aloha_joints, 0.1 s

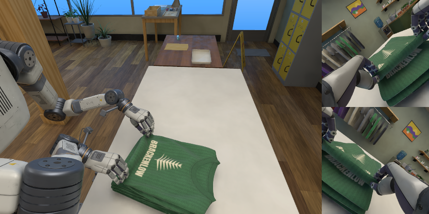R joints 79 -1 -128 113 -161 109 -41, 434 21 105, 43 -6 -90, 89 -14 44, 2, tips 19 42 123, 20 60 126, 4 57 125, -12 52 122, -27 53 109. L joints -8 19 6 116 -127 53 146, 499 224 106, 37 -23 -90, -77 46 -44, 2, tips 16 -42 122, 22 -60 126, 4 -59 125, -12 -55 122, -28 -56 109. Torso joints 795. Base. Camera 615 -376 711, -6 80 -60, 100 5 -3
[-0.147, 0.335, 0.110, 2.022, -2.224, 0.917, 2.551, 0.02, 0.016, -0.042, 0.122, 0.022, -0.060, 0.126, 0.004, -0.059, 0.125, -0.012, -0.055, 0.122, -0.028, -0.056, 0.109, 1.372, -0.022, -2.241, 1.971, -2.808, 1.905, -0.722, 0.02, 0.019, 0.042, 0.123, 0.020, 0.060, 0.126, 0.004, 0.057, 0.125, -0.012, 0.052, 0.122, -0.027, 0.053, 0.109, 0.795, 0.000, 0.000, 0.000]

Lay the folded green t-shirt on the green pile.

[-0.171, 0.334, 0.112, 2.019, -2.215, 0.894, 2.524, 0.00, 0.018, -0.059, 0.114, 0.020, -0.046, 0.121, 0.004, -0.053, 0.122, -0.012, -0.054, 0.122, -0.028, -0.056, 0.109, 1.331, -0.020, -2.231, 1.964, -2.845, 1.936, -0.746, 0.00, 0.018, 0.063, 0.113, 0.020, 0.041, 0.119, 0.005, 0.051, 0.122, -0.013, 0.052, 0.121, -0.027, 0.053, 0.109, 0.796, 0.000, 0.000, 0.000]
